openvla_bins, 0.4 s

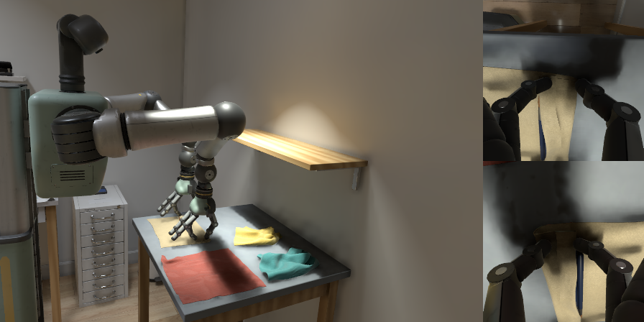R -146 265 1229, -10 97 21, -90 0 -43, 26, tips 0 -24 146, 23 103 129, 0 19 146, -23 101 131. L -235 214 1431, -9 97 21, 90 -1 44, 27, tips 0 23 145, 23 -103 129, 0 -21 146, -23 -100 131. Base. Camera 560, 7 -97 -22

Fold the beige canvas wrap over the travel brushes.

124 129 127 128 128 128 124 128 118 127 128 128 128 128 133 128 128 128 128 124 129 126 128 128 128 125 128 128 128 128 128 128 128 118 127 128 128 128 128 128 128
